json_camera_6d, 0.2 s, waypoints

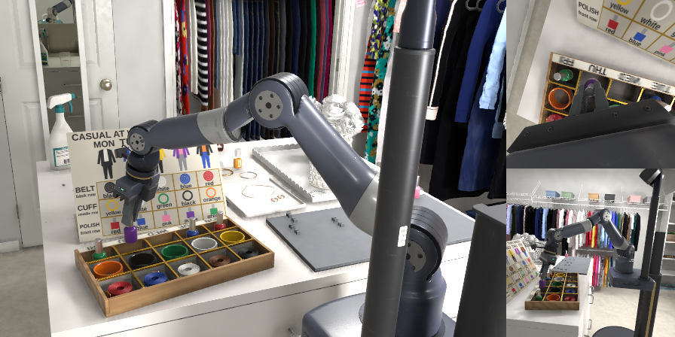R -299 120 1284, -28 85 45, 45 -30 84, 16. Base. Camera 1592, 3 -94 -34
{"arm": {"position": [-0.299, 0.120, 1.284], "rotation": [-0.847, -0.443, 0.295, 0.449, -0.299, 0.842], "gripper": 0.016}, "base": [0.000, 0.000, 0.000]}

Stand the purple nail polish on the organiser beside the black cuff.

{"arm": {"position": [-0.300, 0.123, 1.285], "rotation": [-0.848, -0.442, 0.292, 0.446, -0.300, 0.843], "gripper": 0.000}, "base": [0.000, -0.001, 0.000]}
